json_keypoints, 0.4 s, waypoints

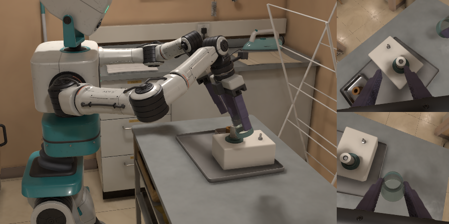R 575 -276 216, 35 -5 -94, 22 -97 14, 51. L 579 -74 197, 43 -27 -86, -52 -85 0, 56. Base. Camera 166 -1543 758, 13 92 -36, 99 -14 0
{"right": {"points": [533.4, -269.6, 328.2, 566.9, -241.3, 210.9, 582.8, -310.3, 220.6]}, "left": {"points": [526.9, -41.6, 300.5, 559.2, -106.1, 197.3, 598.7, -41.1, 197.0]}, "base": [0.0, 0.0, 0.000]}

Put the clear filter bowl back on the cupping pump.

{"right": {"points": [571.5, -185.9, 332.3, 582.9, -158.5, 211.9, 598.1, -219.5, 215.9]}, "left": {"points": [494.6, 39.5, 306.5, 532.0, -19.1, 201.6, 562.6, 50.5, 201.2]}}
